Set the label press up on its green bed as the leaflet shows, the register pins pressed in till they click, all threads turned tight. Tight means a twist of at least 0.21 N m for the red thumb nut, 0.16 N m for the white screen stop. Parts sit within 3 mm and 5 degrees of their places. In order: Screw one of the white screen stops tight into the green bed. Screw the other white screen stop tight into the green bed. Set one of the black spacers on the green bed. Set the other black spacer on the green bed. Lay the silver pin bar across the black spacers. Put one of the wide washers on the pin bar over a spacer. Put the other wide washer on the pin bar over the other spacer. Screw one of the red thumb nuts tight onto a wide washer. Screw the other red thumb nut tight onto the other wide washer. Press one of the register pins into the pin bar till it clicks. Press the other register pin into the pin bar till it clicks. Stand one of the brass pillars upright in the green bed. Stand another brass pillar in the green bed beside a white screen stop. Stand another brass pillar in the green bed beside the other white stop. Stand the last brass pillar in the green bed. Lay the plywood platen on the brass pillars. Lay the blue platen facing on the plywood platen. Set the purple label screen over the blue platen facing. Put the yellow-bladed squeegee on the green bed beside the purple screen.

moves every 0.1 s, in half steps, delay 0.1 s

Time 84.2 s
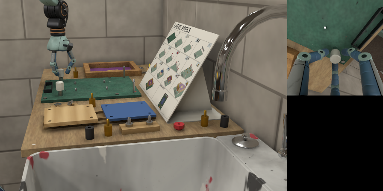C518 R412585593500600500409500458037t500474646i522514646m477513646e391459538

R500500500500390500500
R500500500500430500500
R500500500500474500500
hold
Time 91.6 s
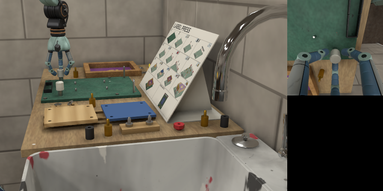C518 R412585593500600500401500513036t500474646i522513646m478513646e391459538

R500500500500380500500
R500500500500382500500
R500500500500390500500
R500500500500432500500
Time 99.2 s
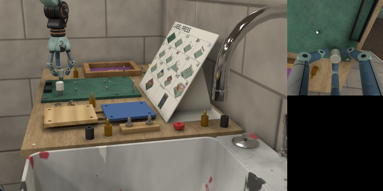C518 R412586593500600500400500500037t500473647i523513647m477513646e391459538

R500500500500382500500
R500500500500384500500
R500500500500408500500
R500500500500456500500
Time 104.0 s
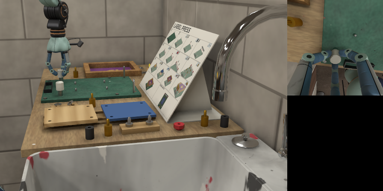C518 R412586593500600500485500401023t500481647i517510647m483510646e391459538

R500500500500500500500t500505498i494496498m505497498
R502500499500502500500t500500499i499500500m500499500
Rt500498500i502501500m498501500
R500500500t500496500i503502500m497502500
R500500500500474500500t500494500i505503500m495503500
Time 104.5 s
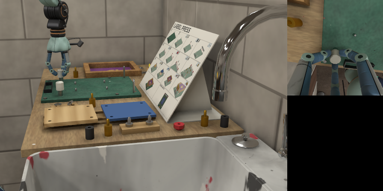C518 R412586593500600500484500401026t500479647i518510647m481510646e391459538

R500500500500430500500t500494500i505503500m495503500
R500500500500402500500t500496500i503502500m498502500
R500500500500392500500t500499500
R500500500500392500500
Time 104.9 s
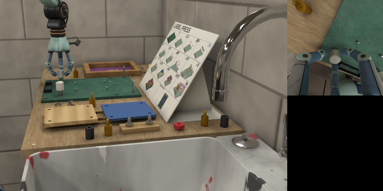C518 R412586593500600500528500404037t500473647i523513647m477513646e391459538

R500500500500392500500
R500500500500392500500
R500500500500394500500
R500500500500392500500
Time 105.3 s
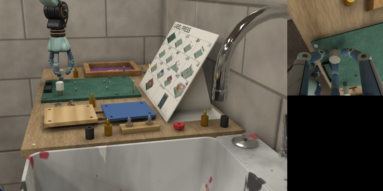C518 R412586593500600500593500463037t500474647i523513647m477514646e391459538

R500500500500392500500
R500500500500392500500
R500500500500392500500
R500500500498392501500
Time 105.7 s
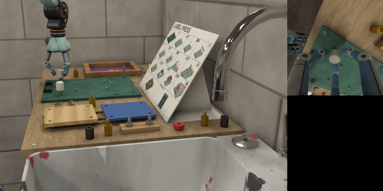C518 R412586593500600500594500534037t500474647i523513647m477514646e391459538

R500500500498392501500
R500500500500392500500
R500500500500392500500
R500500500500392500500
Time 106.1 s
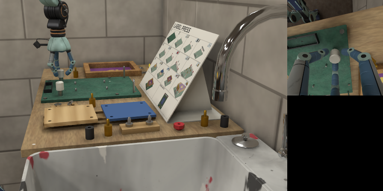C518 R412586593500600500530500595037t500474647i523513647m477514646e391459538

R500502500500392500500
R500500500500416500500
R500500500500460500500
hold
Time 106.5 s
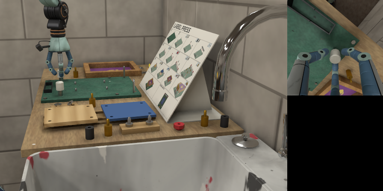C518 R412586593500600500467500594037t500474647i523513647m477514646e391459538

hold
hold
Rt500505500i495497500m503498501
hold
Rt500505500m504497500
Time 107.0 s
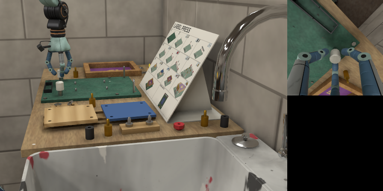C518 R412586593500600500463500593033t500476647i521512647m478513647e391459538

Rt500505500i495497500m505497500
Rt500505500i495497500m505497500
Rt500500499i499499500m505497500
Rt500502499i497498498m502499499
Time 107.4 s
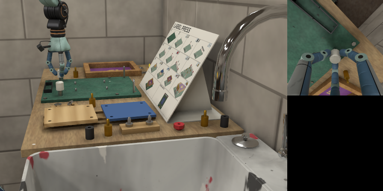C518 R412586593500600500463500593025t500480647i518511648m482510647e391459538

Rt500508497i490494495m508495496
Rt500513495i484490491m514492492
Ri485491492m513493493
R500500500500522500500t500511495
R500500500500564500500
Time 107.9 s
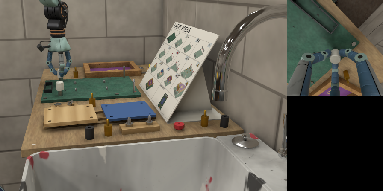C518 R412586593500600500465500594023t500481647i517510647m484510647e391459538

R500500500500594500500
R500500500500604500500t500511495i484492492m512492493
R501500502500604500500t500513494i483491491m514490492
R501500502500604500500t500514494i481490490m516490491
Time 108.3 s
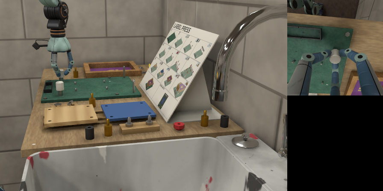C518 R412586593500600500542500591022t500481647i517509647m484510646e391459539

R500498500500604500500t500515493i480490489m517489490
R500498500500604500500m517490490
R501500502502604499500
R501500502502604499500
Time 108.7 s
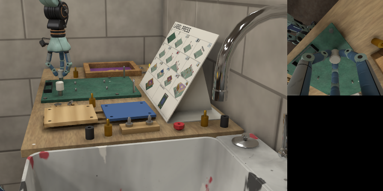C518 R412586593500600500594500534022t500481647i516509647m484509646e391459539

R500498500500602500500
R501500502500604500500
R501500502500604500500
R501498502500604500500t500513494i482492491m514489492
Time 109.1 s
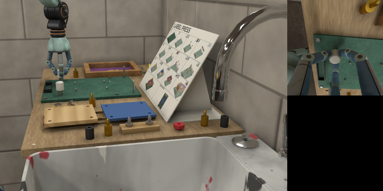C518 R412586593500600500591500458022t500481646i518507647m485512646e391459539

R501498502500604500500t500515493i479493489m514486490
R500498500500604500500i479496490m513482490
R500498500499580498500i478500490m511479490
R499498498499540498500i478503491m509475490
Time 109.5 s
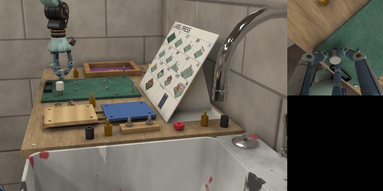C518 R412586593500600500541500409021t500482646i518501646m489517646e391460539

Ri477505491m508474490
hold
Ri477507492m508473490
Rt500507497i488502496m504486496
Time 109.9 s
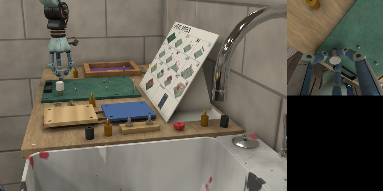C518 R412586593500600500537500407021t500482646i517502646m488517646e391460539

R499496498t500501500i500499500m501500500
Rt500498500i502501500m499501500
R499496498t500496500i503502500m496502500
R500484500t500493500i506508500m492501500
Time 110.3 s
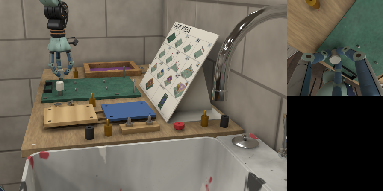C518 R412586593500600500537500407026t500479647i520502646m487518646e391459538

R500466500t500492500i507509500m490499500
R504456486t500496500i504509500m492497500
R514454461500502500500i500506500m495496500
R525466432
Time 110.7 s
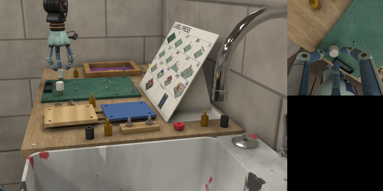C518 R413579591500600500537500407039t500472647i525511646m478516646e389456534

R533484408500504500500
R539498393m500499500
R541506388498504501500
R542508385498504501500
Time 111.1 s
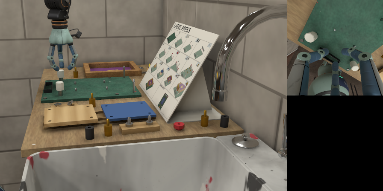C518 R422576567500600501534501406038t500473647i524513646m477514646e389450518

R542506384498504501500
R540506384498504501500
R542506384497506499500
R542506385
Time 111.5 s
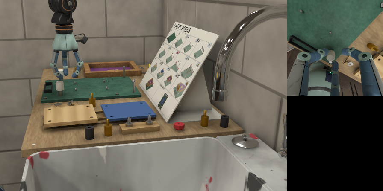C518 R431577542499600501530501405038t500473647i524513646m477514646e388447507

R542506385499504498500
R542508385497504499500
R544508383497504499500
R542506385497504499500
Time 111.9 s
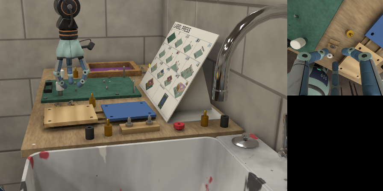C518 R440579517500600501527501404038t500473647i524513646m477514646e390447500

R542506384497504499500
R544508383498504501500
R544508383498504501500
R542508385497504499500
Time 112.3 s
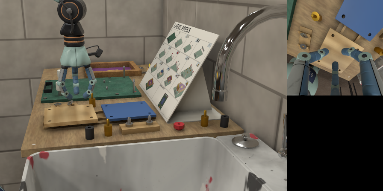C518 R449580492499600502524502403038t500473647i524513646m477514646e396450493

R542508385497504499500
R541510388497504499500
R541514392497504499500
R533522412497504499500
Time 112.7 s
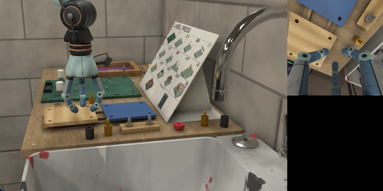C518 R459582468500600502521502402038t500473647i524513646m477514646e404454484

R521530444
R512526473
R505514490
R501504497498500501500
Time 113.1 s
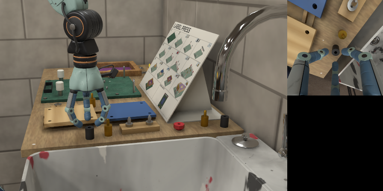C518 R462587460500600501520501402038t500473647i524513646m477514646e409458480

hold
hold
R503514501
R503526503
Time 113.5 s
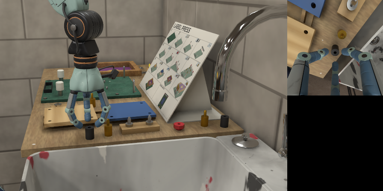C518 R462587460500600501520501402038t500473647i524513646m477514646e409459480

R501530504
R501526502
R500516500
R500506500
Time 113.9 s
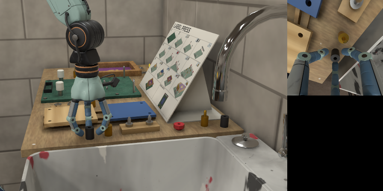C518 R462593460499600501520501402038t500473647i524513646m477514646e413462479

hold
hold
Rt500505500i496498500m503498500
hold
Rt500505500m503498500
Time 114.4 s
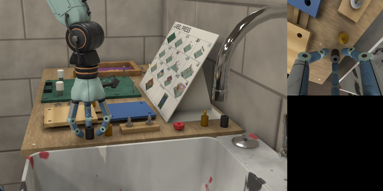C518 R462594460500600501520501402037t500474647i523513646m477514646e413462479

Rt500505500i496498500m504498500
Rt500505500i496498500m504498500
Rt500505500m504498500
Rt500505500i496498500m504497500
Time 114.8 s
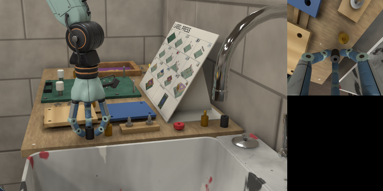C518 R462594460500600501520501402024t500481647i518510646m482511646e413462479

Rt500505500i496498500m504497500
Rt500501500i499500500m500499500
Rt500504497i495497497m505497497
Rt500509495i490494494m510494494
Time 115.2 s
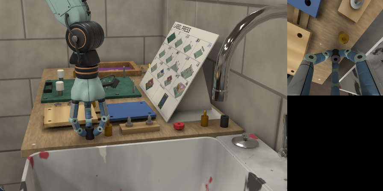C518 R462594460500600501520501402020t500484648i516510647m484510647e413462479

Rt500512494i486492492m514492492
R500496500t500511495i487492493
R501478502
R503460509m512493494
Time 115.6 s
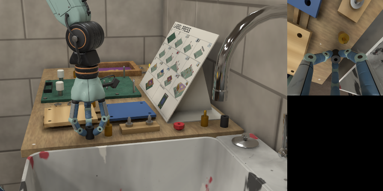C518 R462593460500600501520501402018t500485646i515509646m485509646e413462479

R509450533
R517450560
R525464584
R531478601500500500500
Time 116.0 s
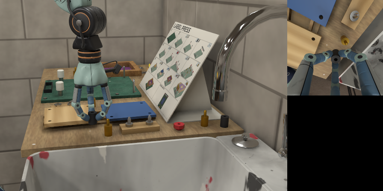C518 R464583470500600500520500402018t500485646i516509646m485509646e407456486

R535484611
R535486613
R533486611
R533488611
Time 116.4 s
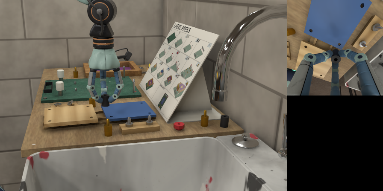C518 R472579494500600500520500402018t500485646i516509646m485509646e409457495

R533488613
R535488613
R535488611
R533488611
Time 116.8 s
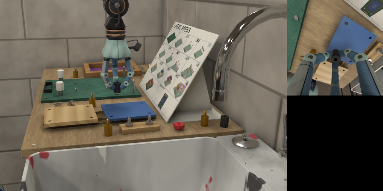C518 R478576516500600500520500402018t500485646i516509646m485509646e412459502

R533488611
R535488611
R533490605
R529494594
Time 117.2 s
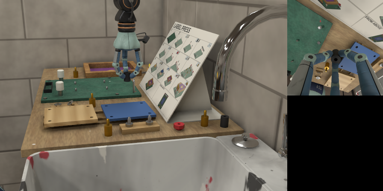C518 R486573543499600500520500402018t500485646i516509646m485509646e418467516

R519506567
R511514538
R506510517
hold
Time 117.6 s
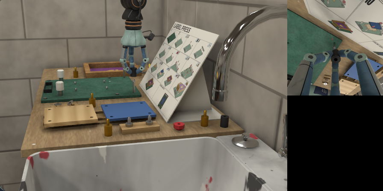C518 R490575556499600500520500402018t500485646i516509646m485509646e421473521

R500500500
Rm512494494
R500502500
R498506501
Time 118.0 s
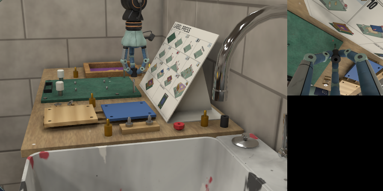C518 R490575556500600500520500402018t500485646i516509646m485509646e421472521

R496510501502500499500
R496510501
R498508501
R500508500
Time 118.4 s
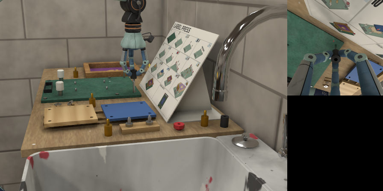C518 R489577557500600501520501402018t500485646i516509646m485509646e421473521

R500510500
R500510500
R500508500
hold
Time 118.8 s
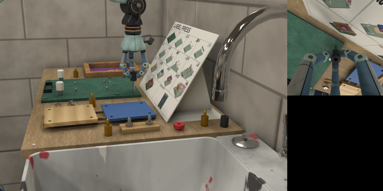C518 R489579557500600501520501402018t500485646i516509646m485509646e422473521

hold
R500500500
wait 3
R500504500
R500516500
R500530500
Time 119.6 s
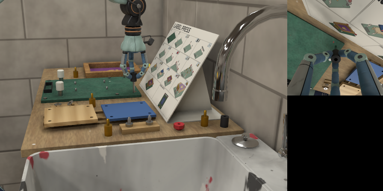C518 R489580557500600501520501402018t500485646i516509646m485509646e422474521

R500542500
R500546500t500506497i490495495m507496497
R500538500
R500526500
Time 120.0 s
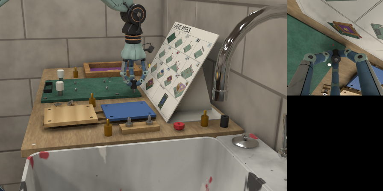C518 R489589557500600501520501402018t500485646i516509646m485509646e425478523

R500512500499500498500
hold
Rt500507497m509496496
Rt500508496i489494494m510495495
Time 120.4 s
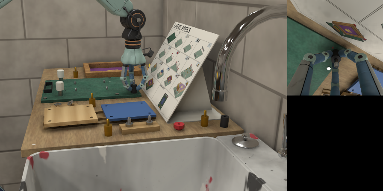C518 R489591557501600501520501402018t500485646i516509646m485509646e426479523

Rt500507497i491495495m508496496
Rt500502499i497498499m503499499
R500500500t500499500i501501500m499501500
Rt500496500i503502500m497502500
R500496500t500495500i504502500m495502500
R500476500t500489500i508505500m491504500
R501456497t500492501i505503501m494503501
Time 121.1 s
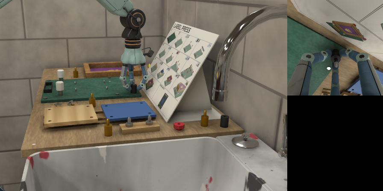C518 R489589557500600501520501402029t500479646i520512646m480512646e425478523

R502442493
R500440481
R501450449499500498500
R500466411500500494500
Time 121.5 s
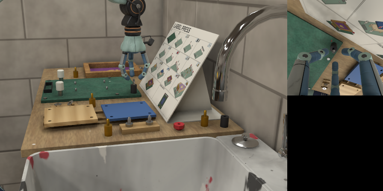C518 R489577551501600501520500402038t500473647i523514647m476514647e420471518

R503476387499502492500
R503478380499502492500
R503480380499500492500
R501484389500500494500
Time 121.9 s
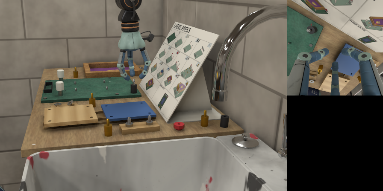C518 R490572525508600501520500402038t500473647i523514647m476514647e415462506

R501494413498502494500
R500502441
R500506470
hold
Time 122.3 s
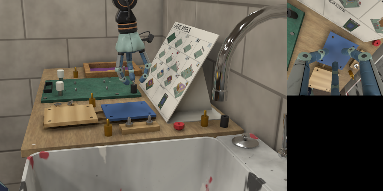C518 R491572512511599501519499402038t500473647i523514647m476514647e413460501

hold
hold
B503502505
B512509519
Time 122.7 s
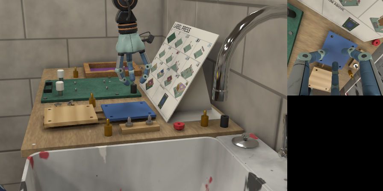C518 R491572512511599500519498402038t500473647i523514647m476514647e413460501

B523518537
R506504506500500500500 B530525550
B534528556
B531526551
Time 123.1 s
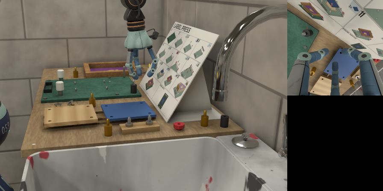C518 R498572535511599502530499405038t500473647i523514647m476514647e421460512

R497498497 B524520539
B511509519
hold
hold
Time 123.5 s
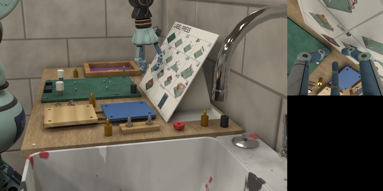C518 R502572555511599503539498408038t500473647i523514647m476514647e428460528

hold
hold
hold
hold
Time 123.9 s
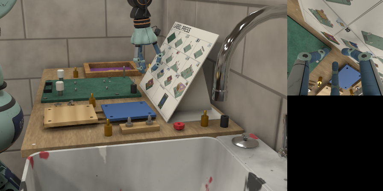C518 R502572554511599503539498408038t500473647i523514647m476514647e428460527

R499492490
R500488477
R505492437501500497500
R510500397
